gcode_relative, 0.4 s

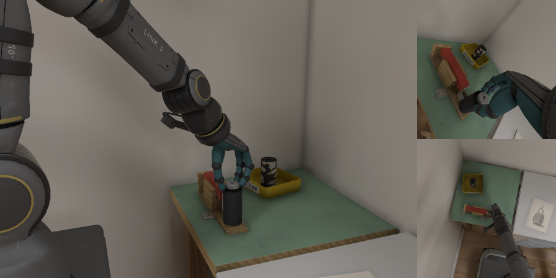R 419 176 98, -1 0 -100, 95 32 -1, 29, tips 13 18 104, 20 60 105, 5 60 105. Base. Camera 166 -474 388, 30 91 -28, 95 -31 -2

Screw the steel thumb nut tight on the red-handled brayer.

G91 G1 X0.7 Y-0.1 Z0.6 A-0.5 B0.1 C16.9 S29.0
